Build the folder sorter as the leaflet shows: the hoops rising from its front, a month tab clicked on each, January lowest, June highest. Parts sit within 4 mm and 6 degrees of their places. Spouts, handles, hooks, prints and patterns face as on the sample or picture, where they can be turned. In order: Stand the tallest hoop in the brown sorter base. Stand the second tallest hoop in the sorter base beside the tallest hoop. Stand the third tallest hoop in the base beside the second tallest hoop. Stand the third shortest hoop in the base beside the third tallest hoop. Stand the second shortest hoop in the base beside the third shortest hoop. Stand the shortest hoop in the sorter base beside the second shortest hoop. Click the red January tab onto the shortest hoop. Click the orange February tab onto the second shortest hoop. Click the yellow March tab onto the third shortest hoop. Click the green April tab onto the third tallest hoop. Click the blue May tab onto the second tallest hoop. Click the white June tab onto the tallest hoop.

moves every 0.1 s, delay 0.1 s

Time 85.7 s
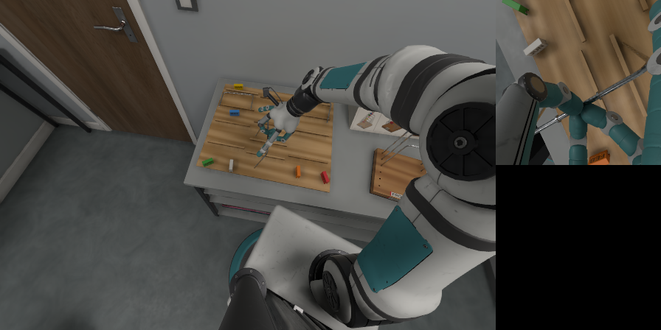C565 R521645348453588502588547496002t500493633i595469643m506508634r494508634l411471645e558529264

R500486499500500503500
hold
hold
R501499498
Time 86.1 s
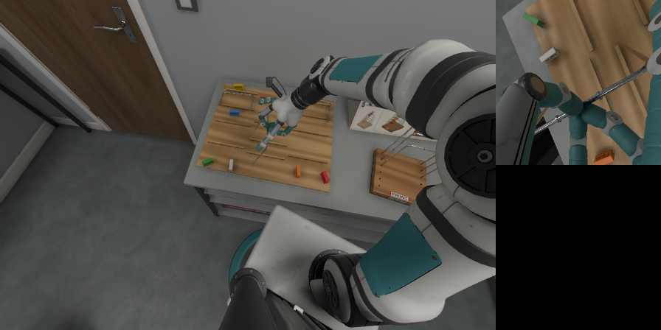C565 R521640348450586502586551496002t500493633i595469643m506508634r494508634l411471645e558529262

hold
R504498497500502500500t500504497i501500499l495498498
R510498496499504500500i503499498l492497496
R521496492499508499500i505499497l491497495
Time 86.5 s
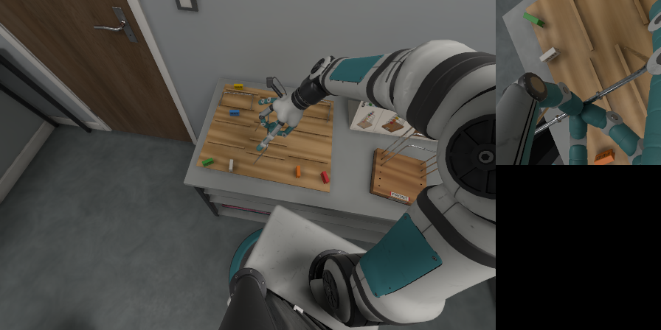C565 R522640347450586503586550494002t500493633i595469643m506508634r494508634l408470644e559528261

R534494488498514498500i505498497l493498496
R546492484497520498500i504499497l495499496
R555491482496524498500
R559490481496526498500
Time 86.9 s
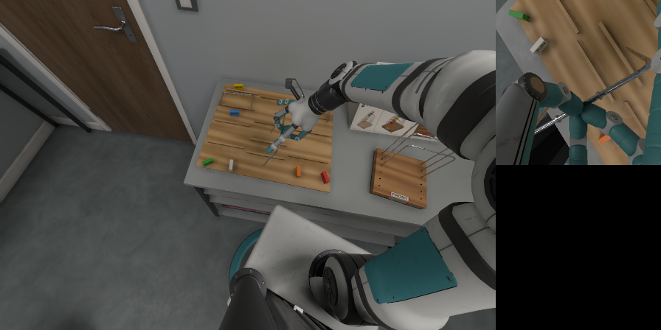C565 R539637343453588512583548471002t500493633i600468640m506508634r494508634l400468639e562525249

R561490480496526497500
R561491480495526497500i502499499l498499499
R561491480495526497500
R561492481496526497500
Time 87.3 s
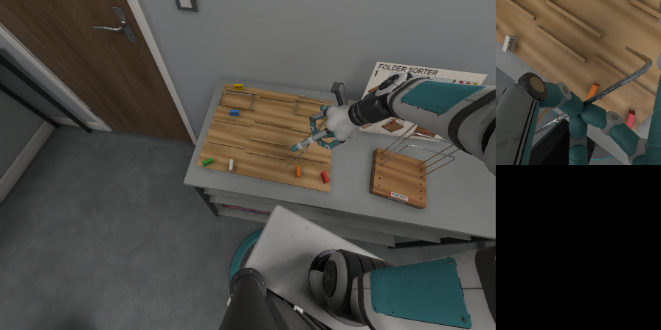C565 R565634335463590523566543438002t500493633i602467638m506508634r494508634l398467638e561524237

R561493480496526497500
R561497480495526497500
R561501481495525497500
R561504482496524497500
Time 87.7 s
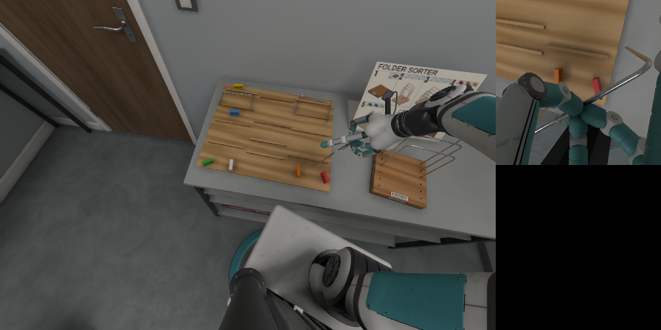C565 R592632327476593529538537415002t500493633i603467638m506508634r494508634l398467637e560524234

R562506482496524497500
R562507481496524497500
R562507481496524497500
R561507482495524497500
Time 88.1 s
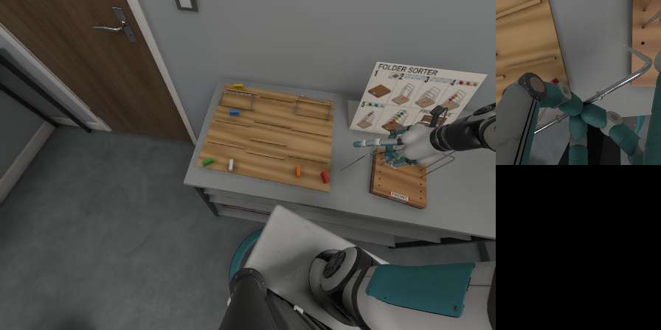C565 R618635319490595530506531405002t500493633i602467638m506508634r494508634l398467637e564524238

R561507482495524497500
R556508486496522497500
R548508492497518498500
R537508500498513498500
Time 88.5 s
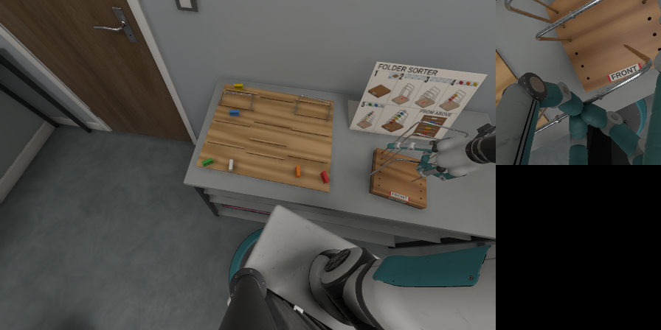C565 R643638313502597526475525407002t500493633i602467638m506508634r494508634l398467637e574526245

R524508506499508498500
R513506508
R506503507
R502501504
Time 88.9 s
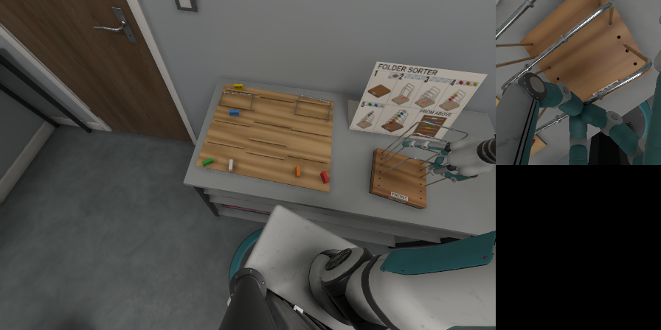C565 R653642315506597524466524409002t500493633i602467638m506508634r494508634l398467637e580528249

hold
hold
hold
hold
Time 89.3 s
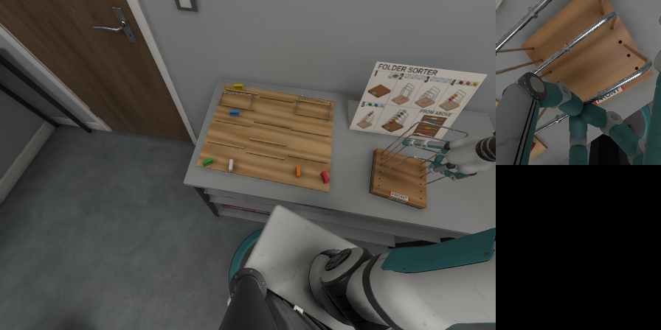C565 R653642316506597524466525409002t500493633i602467638m506508634r494508634l398467637e580528249

hold
hold
R499499500
hold
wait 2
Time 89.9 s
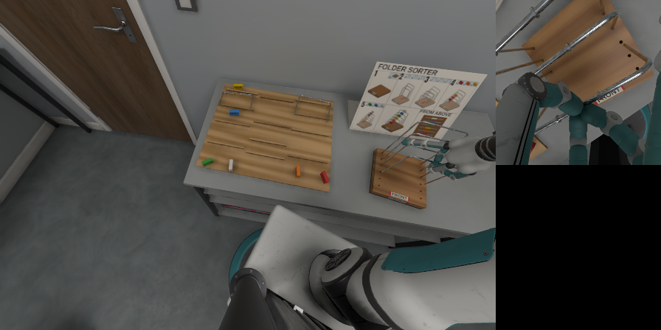C565 R653642316506597524466525409002t500493633i602467638m506508634r494508634l398467637e580528249

R500500499500501500500
R500501500
R501503502
R501504503
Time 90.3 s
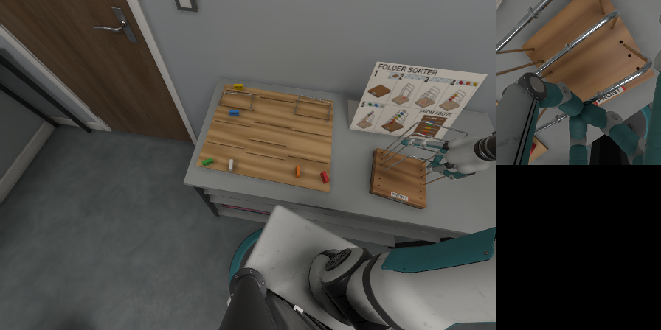C565 R653643317506597524465524409002t500493633i602467638m506508634r494508634l398467637e581528250

R501503502500500501500
R501502501
hold
hold
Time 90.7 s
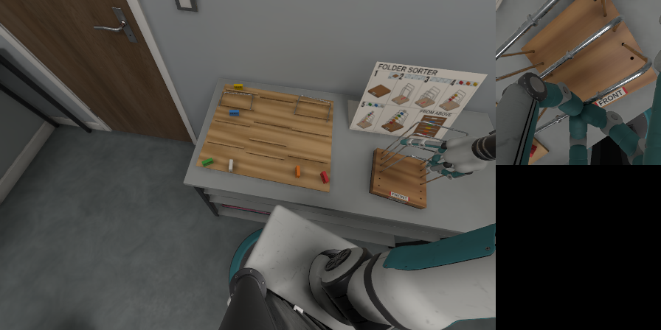C565 R654645318505597524465524409002t500493633i602467638m506508634r494508634l398467637e582529251

hold
R499499499
R499501500
R499503500
R499505499
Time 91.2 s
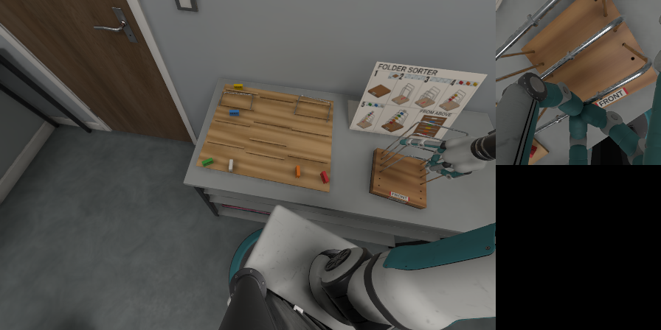C565 R654645318505597524465524409002t500493633i602467638m506508634r494508634l398467637e583529251

R499504499
R500502499
hold
hold
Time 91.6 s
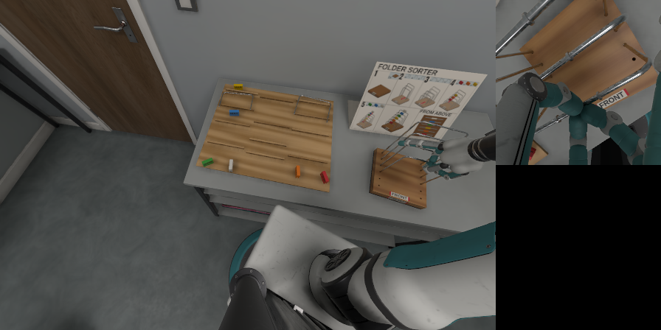C565 R654647318505597524465524409002t500493633i602467638m506508634r494508634l398467637e583529252

hold
R500501499505500500500i500500499l499500500
R500501499510499501500i501500499l499500499
R500501499514499502500i502499498m496496496r504495496l498499499
R500502499518499500500i503499498l498499498
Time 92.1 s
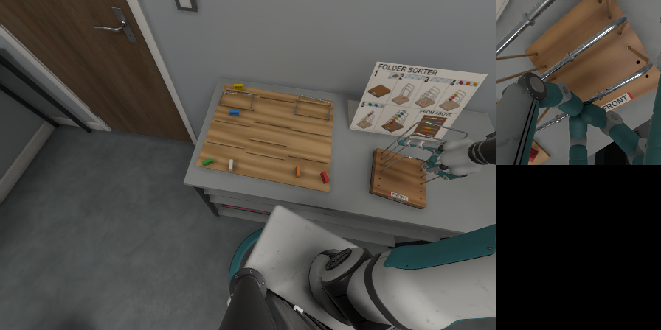C565 R653647318504594533466532412002t500493633i602467637m506508634r494508634l397467637e583529250

R500502499518500497500i503499498r503495496
R501501500517501495500l496499497
R500502501515502493500
R500502500512502491500
